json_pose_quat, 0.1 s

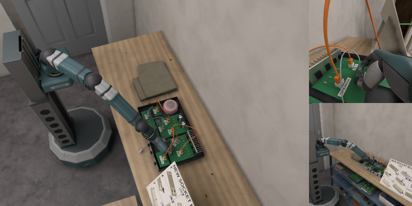R 603 -642 33, 66 -8 -75, -3 -100 8, 2, tips 18 34 107, 19 57 108, 7 45 62. Base. Camera 324 -1172 1410, 17 53 -83, 95 -31 0
{"arm": {"position": [0.603, -0.642, 0.033], "rotation": [0.041, 0.934, 0.001, 0.354], "gripper": 0.002, "thumb": [0.018, 0.034, 0.107], "index": [0.019, 0.057, 0.108], "middle": [0.007, 0.045, 0.062]}, "base": [0.000, 0.000, 0.000]}

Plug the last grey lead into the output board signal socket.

{"arm": {"position": [0.604, -0.642, 0.025], "rotation": [0.040, 0.935, -0.001, 0.352], "gripper": 0.000, "thumb": [0.021, 0.061, 0.088], "index": [0.025, 0.032, 0.087]}}
